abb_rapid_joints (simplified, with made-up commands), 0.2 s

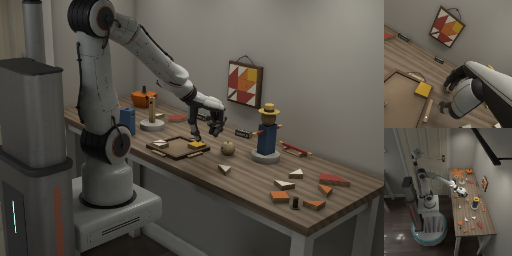R joints -9 -13 141 -59 15 65, 537 56 888, 15 2 -99, 98 -16 14, 47, tips 22 32 177, 34 101 178, 9 100 178, -14 57 94, -30 55 85. Torso joints 403. Base. Camera -748 -1154 1499, 67 67 -32, 71 -70 3
MoveAbsJ [-9.2,-12.7,140.6,-58.6,15.3,64.9], v10, fine, tool0;
g_MoveTo 46.9;
Set_thumb [21.7,32.3,176.6];
Set_index [33.8,100.6,177.9];
Set_middle [8.9,100.3,177.8];
Set_ring [-13.8,57.2,93.7];
Set_little [-30.2,55.3,84.9];
Set_torso [403.4];
Set_base [0.0,0.0,0.0];

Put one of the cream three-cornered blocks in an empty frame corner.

MoveAbsJ [-3.3,-17.7,144.8,-61.1,16.0,67.0], v300, fine, tool0;
g_MoveTo 43.4;
Set_thumb [21.7,34.5,176.6];
Set_index [33.8,99.6,177.9];
Set_middle [8.9,99.3,177.8];
Set_ring [-13.8,57.1,94.0];
Set_little [-30.2,55.3,83.9];
Set_base [0.1,0.1,0.0];
